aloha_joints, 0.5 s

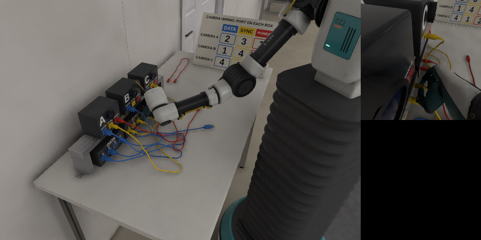R joints 31 9 49 -30 -88 155, 503 -446 21, 41 -31 -85, -80 -57 -18, 0, tips 16 36 106, 18 58 109, 6 45 62, -10 43 56, -22 42 51. Torso joints 452. Base. Camera 790 425 722, -37 -70 -62, -89 46 1
[0.547, 0.150, 0.859, -0.520, -1.537, 2.708, 0.00, 0.016, 0.036, 0.106, 0.018, 0.058, 0.109, 0.006, 0.045, 0.062, -0.010, 0.043, 0.056, -0.022, 0.042, 0.051, 0.452, 0.000, 0.000, 0.000]

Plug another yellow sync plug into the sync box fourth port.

[0.545, 0.149, 0.863, -0.526, -1.539, 2.709, 0.09, 0.018, 0.029, 0.106, 0.018, 0.064, 0.108, 0.006, 0.043, 0.071, -0.010, 0.041, 0.065, -0.022, 0.039, 0.060, 0.452, 0.000, 0.000, 0.000]
